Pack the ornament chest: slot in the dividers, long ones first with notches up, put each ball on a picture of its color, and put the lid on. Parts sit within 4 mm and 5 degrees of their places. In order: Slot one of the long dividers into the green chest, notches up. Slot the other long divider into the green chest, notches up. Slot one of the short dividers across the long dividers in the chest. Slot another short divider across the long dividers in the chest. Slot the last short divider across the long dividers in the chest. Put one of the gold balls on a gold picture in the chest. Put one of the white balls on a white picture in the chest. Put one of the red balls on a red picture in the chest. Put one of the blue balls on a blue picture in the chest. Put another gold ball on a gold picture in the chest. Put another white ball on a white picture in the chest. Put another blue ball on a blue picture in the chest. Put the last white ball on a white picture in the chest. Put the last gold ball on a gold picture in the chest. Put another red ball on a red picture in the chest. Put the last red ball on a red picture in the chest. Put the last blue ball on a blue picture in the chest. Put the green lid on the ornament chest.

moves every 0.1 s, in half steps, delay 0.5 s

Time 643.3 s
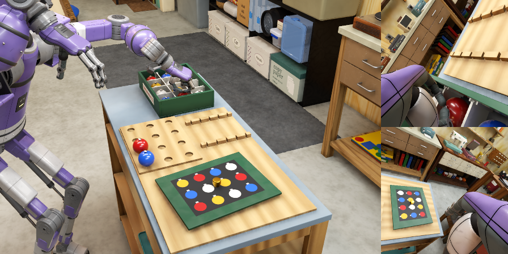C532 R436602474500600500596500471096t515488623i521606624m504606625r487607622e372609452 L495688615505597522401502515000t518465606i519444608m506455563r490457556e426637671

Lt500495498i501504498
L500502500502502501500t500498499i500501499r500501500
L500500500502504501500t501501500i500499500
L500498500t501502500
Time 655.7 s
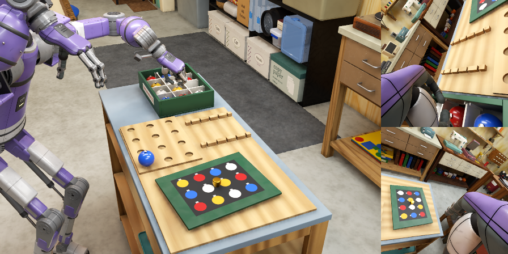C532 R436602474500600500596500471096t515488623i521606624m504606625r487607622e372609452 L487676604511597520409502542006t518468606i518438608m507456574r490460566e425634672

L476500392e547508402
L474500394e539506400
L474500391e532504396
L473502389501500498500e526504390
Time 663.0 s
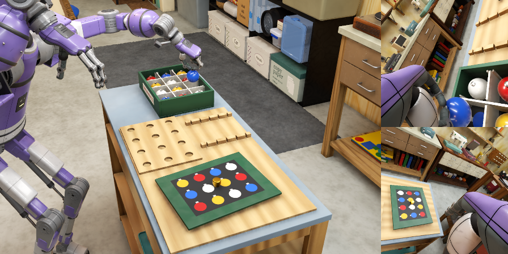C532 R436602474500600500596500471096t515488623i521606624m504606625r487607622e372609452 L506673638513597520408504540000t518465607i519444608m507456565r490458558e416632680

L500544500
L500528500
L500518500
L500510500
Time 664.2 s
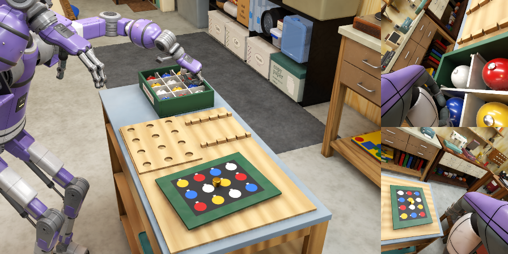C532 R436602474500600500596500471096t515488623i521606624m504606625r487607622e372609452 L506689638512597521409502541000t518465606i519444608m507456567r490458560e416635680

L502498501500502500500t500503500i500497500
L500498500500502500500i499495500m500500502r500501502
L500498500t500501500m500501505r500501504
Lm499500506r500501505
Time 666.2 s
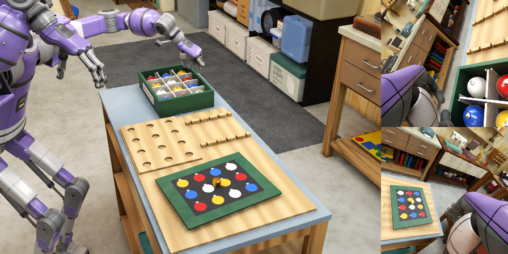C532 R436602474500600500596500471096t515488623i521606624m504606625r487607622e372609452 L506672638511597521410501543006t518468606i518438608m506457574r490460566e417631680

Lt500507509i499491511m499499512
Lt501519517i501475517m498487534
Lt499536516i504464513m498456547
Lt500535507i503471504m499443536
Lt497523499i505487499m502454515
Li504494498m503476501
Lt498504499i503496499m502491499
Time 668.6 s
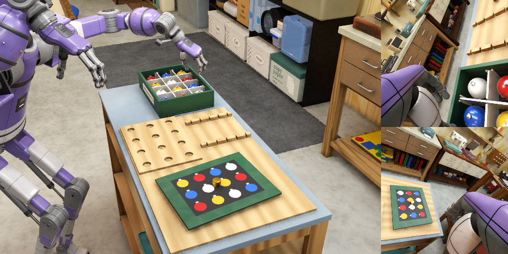C532 R437602474500600500596500471096t515488623i521606624m504606625r487607622e373609451 L506671638511597521410501543041t515481624i524425625m506425625r490460566e417631678

Lt500495500i500503500m500503500r500500499 B526465501
Lt500499500i500499500m500500501r500500501 B527464501
Lm500499500r500500501 B527463500
B526465500
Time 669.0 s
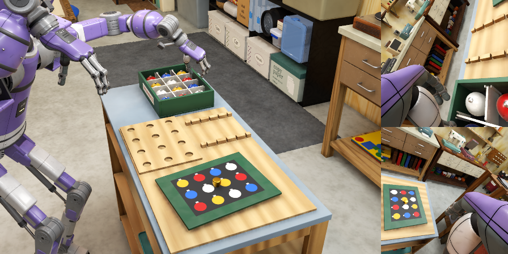C532 R441602462500600500596500471096t515488623i521606624m504606625r487607622e377609439 L511671626511597521410501543036t515479624i524429625m506428625r490460566e421631667

B524467500
B523469500
B520474500
B517478500
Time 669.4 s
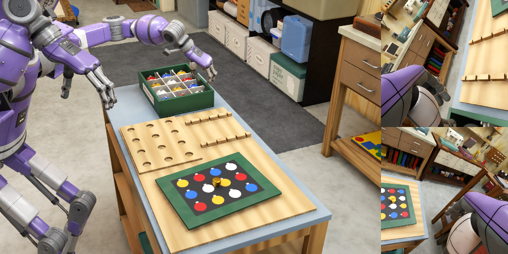C532 R448602444500600500596500471096t515488623i521606624m504606625r487607622e384609421 L517672608511597521410501543034t515477624i524428625m506428626r490460566e428631649

B512483501
B508490500
hold
hold
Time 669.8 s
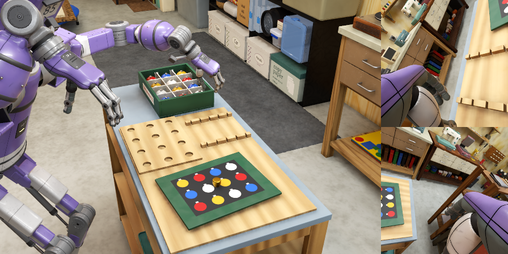C532 R453602428500600500596500471096t515488623i521606624m504606625r487607622e389609406 L522671593511597522410501543036t515478624i524428625m506428625r490460566e433631634

hold
hold
hold
hold
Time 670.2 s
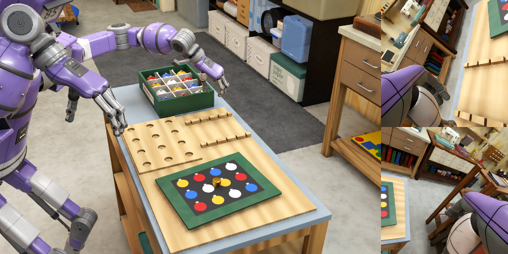C532 R455602422500600500596500471096t515488623i521606624m504606625r487607622e391609400 L525671587511597522410501543036t515478624i524428625m506428625r490460566e435631628

hold
hold
hold
L499500474498494499500
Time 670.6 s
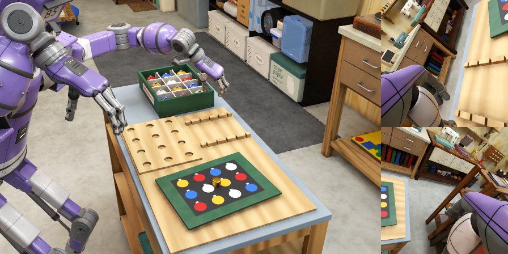C532 R455602423500600500596500471096t515488623i521606624m504606625r487607622e391609401 L524671587511597521410501543036t515478624i524428625m506428625r490460566e435631628

L499500446497488501500
L500500418496480500500
L499500400494474499500
L499500392494470499500
L499498388493468500500e564516431
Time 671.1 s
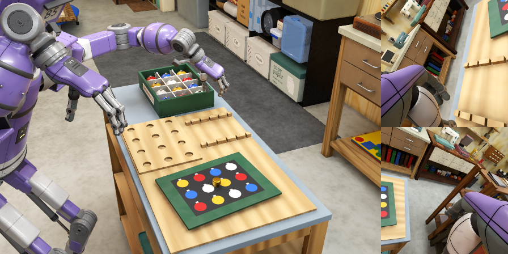C532 R455602423500600500596500471096t515488623i521606624m504606625r487607622e391609400 L524671586511597521409501542036t515478624i524428625m506428625r490460566e436632628

L498498382493468500500e567512419
L497500387493470500500e561512413
L496502386493470500500e558514402
L497500384492468498500e553508394
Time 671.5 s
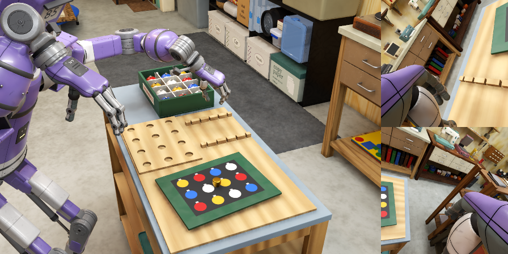C532 R455602423500600500596500471096t515488623i521606624m504606625r487607622e391609400 L524672563507598518403503522036t515478624i524428625m506428625r490460566e446635619

L498500385492468498500e545502392
L498500385493468500500
L497500387493470500500
L497500387494470499500
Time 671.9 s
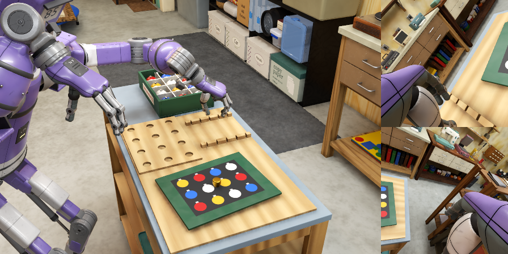C532 R455602423500600500596500471096t515488623i521606624m504606625r487607622e391609400 L523672542504599515400503503036t515478624i524428625m506428625r490460566e459638600

L497500387494470499500
L497502387492470498500
L497510387492468498500
L496522400494470499500e476486376
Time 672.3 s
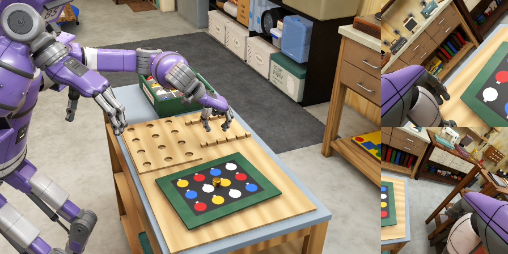C532 R455602423500600500596500471096t515488623i521606624m504606625r487607622e391609400 L523671515501600509403503477036t515478624i524428625m506428625r490460566e468638576

L497542426493472500500
L499556462492474498500
L501556487494482499500
L500544496
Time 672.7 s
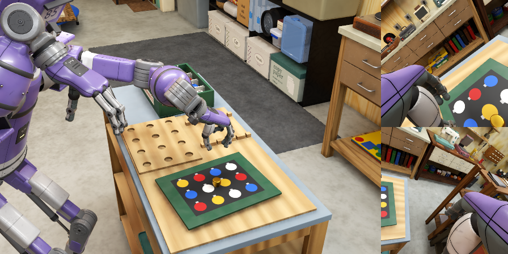C532 R455602423500600500596500471096t515488623i521606624m504606625r487607622e391609400 L522672494500600505410502457036t515478624i524428625m506428625r490460566e467638548

L500522500498498499500
L500510500
hold
hold
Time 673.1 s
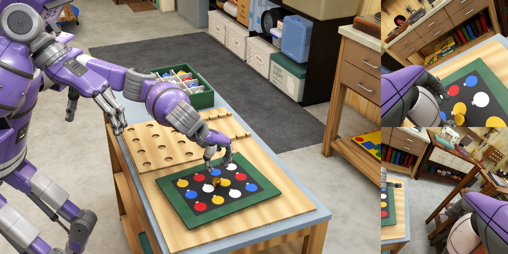C532 R455602423500600500596500471096t515488623i521606624m504606625r487607622e391609400 L522683483500600500419500441036t515478624i524428625m506428625r490460566e462639533

hold
hold
hold
L499498502
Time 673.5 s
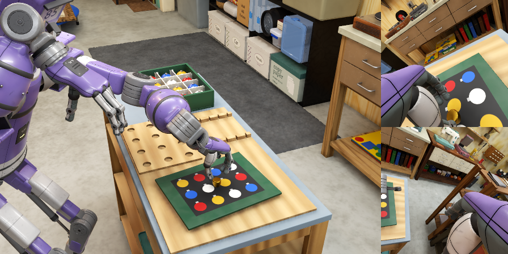C532 R455602423500600500596500471096t515488623i521606624m504606625r487607622e391609400 L522685483500600500419500441036t515478624i524428625m506428625r490460566e462641533

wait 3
L499522502
L498540503502500501500
L498544503
L499534502
L500522500
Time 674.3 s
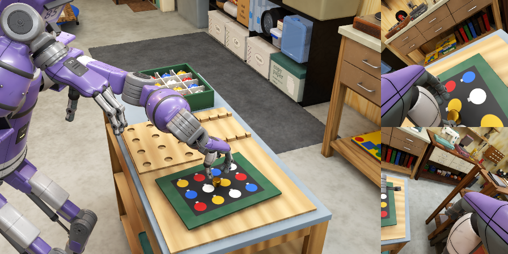C532 R455602423500600500596500471096t515488623i521606624m504606625r487607622e391609400 L522685483500600500419500441036t515478624i524428625m506428625r490460566e462641533

L500508500
hold
hold
Lt500498500i500502500m500503500
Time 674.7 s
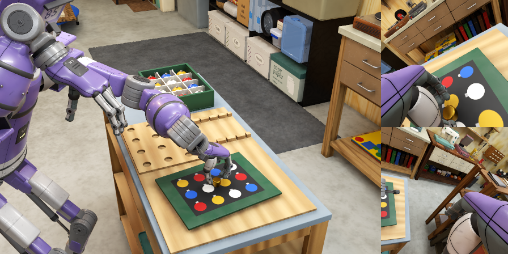C532 R455602423500600500596500471096t515488623i521606624m504606625r487607622e391609400 L521692484499600501419500441036t515478624i524428625m506428625r490460566e461645533

Lt500496500i500505500m500505500
Lt500496500
Lt500496500i500505500m500505500
Lt500497500i500505500m500505500
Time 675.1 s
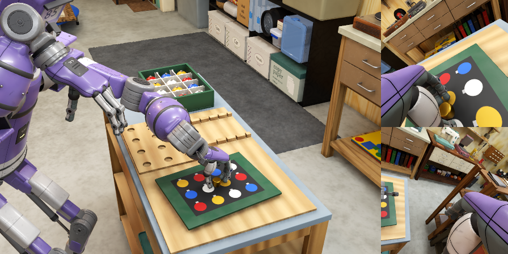C532 R455602423500600500596500471096t515488623i521606624m504606625r487607622e391609400 L521694484500600500419500441036t515478624i524428625m506428625r490460566e461646533

Lt500497500i500505500m500505500
Lt500502500i500505500m500505500
Li500503500m500505500
Lt500499500i500501500m500501500
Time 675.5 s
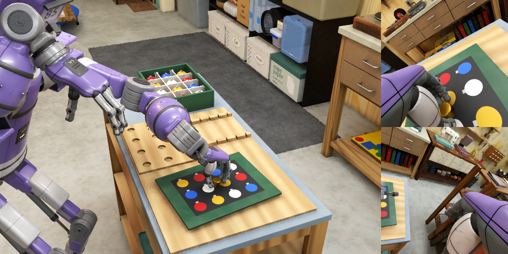C532 R455602423500600500596500471096t515488623i521606624m504606625r487607622e391609400 L521694484500600500419500441025t515474624i524434625m506434625r490460566e461646533

Lt500491499i499503499m500502499r500500499
Lt501483496i499507498m500505497r500500497
Lt502479494i498510497m499509496
Lr500500497
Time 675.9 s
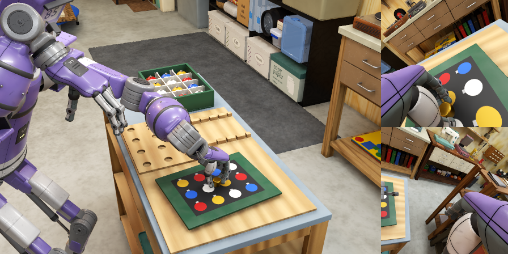C532 R455602423500600500596500471096t515488623i521606624m504606625r487607622e391609400 L521694484500600500419500441022t515475624i524438626m506439626r490460566e461646533

Lt501480494i498511496m499510496r500500497
Lr500500497
Lr500500497
hold
L500496500r500499497
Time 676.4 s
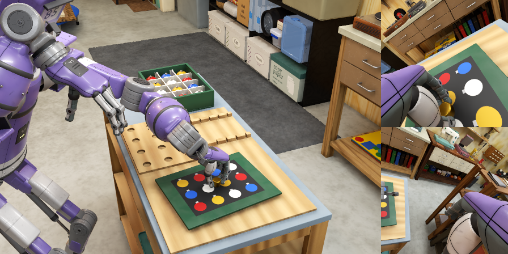C532 R455602423500600500596500471096t515488623i521606624m504606625r487607622e391609400 L521694484500600500419500441018t515472624i523438626m506440625r490459563e461646533

L500480500
L500460500
L500434500r500499498
L499416502
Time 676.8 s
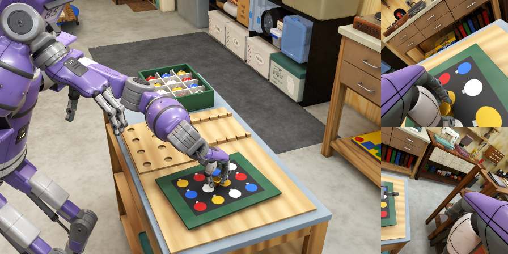C532 R455602423500600500596500471096t515488623i521606624m504606625r487607622e391609400 L521694484500600500419500441017t515472624i523439625m505440625r490459559e461646533

L495404516e516454524
L491410534500504500500e523462548
L486438566500510500500e530474590
L480468593500516500500e529494624
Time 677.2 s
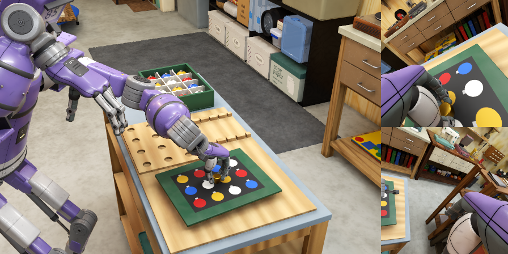C532 R456602423500600500596500471096t515488623i521606624m504606625r487607622e391609400 L521687484500600500419500441017t515472624i523439625m505440625r490458557e462643534

L475490608502524501500e519504644
L473498607501530503500e505496647
L473498607501534503500e492492646
L473498607499536502500e478498643
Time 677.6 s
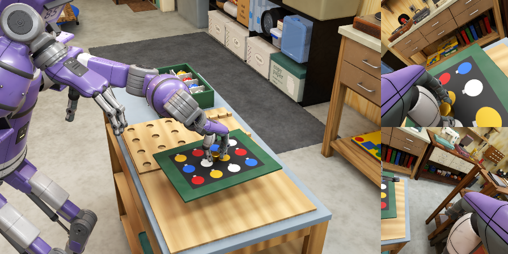C532 R455602423500600500596500471096t515488623i521606624m504606625r487607622e391609400 L519669493500600500417501445017t515472624i523439625m505440625r490458556e466635544

L472500609501538503500e464504639
L474498610502538501500e451496638
L475498608500538500500e436494634
L474498606499538502500e426502621
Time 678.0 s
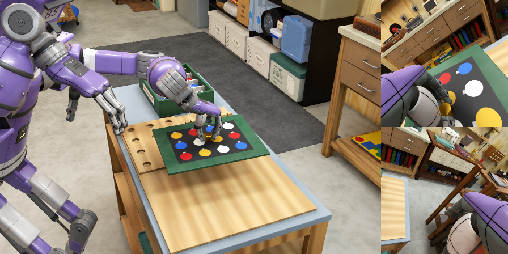C532 R456602423500600500596500471096t515488623i521606624m504606625r487607622e391609400 L515669513501600500408501461017t515472624i523439625m505440625r490458556e468635574

L474496606499538502500e415496612
L475498604502538501500e407484605
L475498604502536501500e402472595
L475496604500536500500
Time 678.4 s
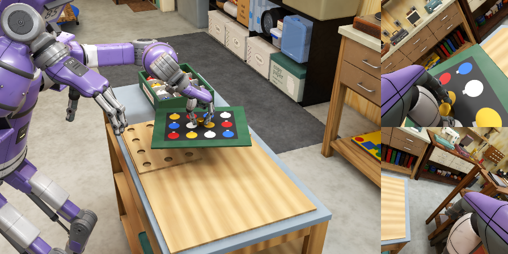C532 R456602423500600500596500471096t515488623i521606624m504606625r487607622e391609400 L509669536501600501401501488017t515472624i523439625m505440625r490458556e458635603

L475494608500538500500
L475496608500538500500
L476498607499536502500
L475498608499538502500
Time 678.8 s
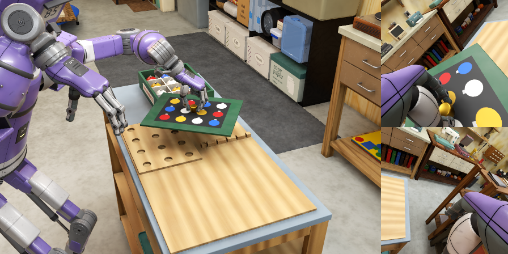C532 R456602423500600500596500471096t515488623i521606624m504606625r487607622e391609400 L503669560500600501402500519017t514472624i523439625m505440625r490458556e440632625

L474496606500538500500
L475496604503538499500
L476496607502538501500
L474498606500538500500e474500505
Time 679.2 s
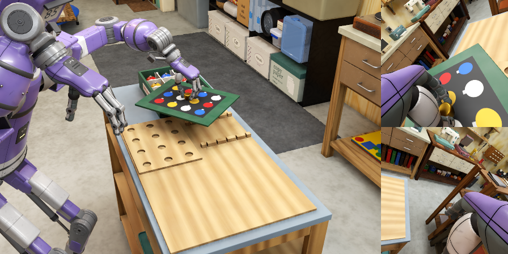C532 R455602423500600500596500471096t515488623i521606624m504606625r487607622e391609400 L499669580500600500409500542017t514472624i523439625m505440625r490458556e418625637

L474498603500538500500
L475498601500536500500
L477498598502530501500
L479500590502524501500
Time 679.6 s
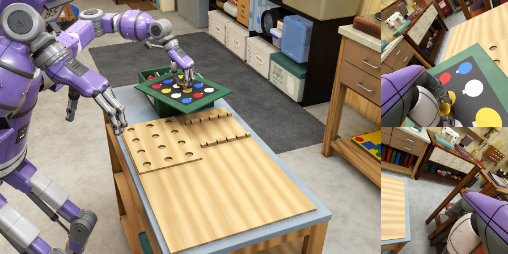C532 R455602423500600500596500471096t515488623i521606624m504606625r487607622e391609400 L494669603500600501424500565017t514472624i523439625m505440625r490458556e406620640

L482502573502516501500
L485506561502510501500
L489512542
L494516526
